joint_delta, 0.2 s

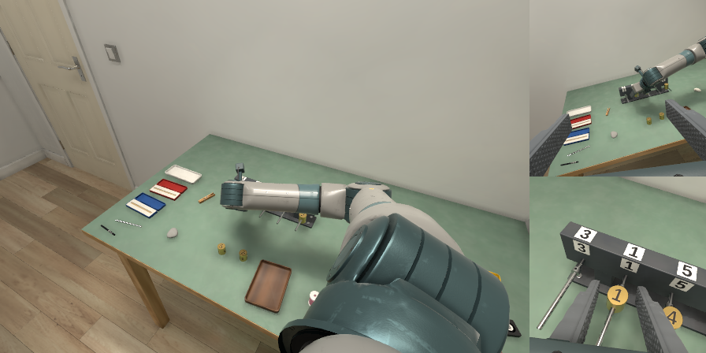R joints 16 58 -31 99 12 -87 -85, 554 -654 64, 27 -66 -70, -93 -38 0, 50. L joints 56 25 -32 96 103 -72 139, 640 -8 436, 0 -95 -30, -100 2 -4, 128. Torso joints 807. Camera 104 -73 745, 44 -65 -62, -83 -56 0

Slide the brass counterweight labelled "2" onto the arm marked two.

R500501500504500497500500 L500501501501500500500500
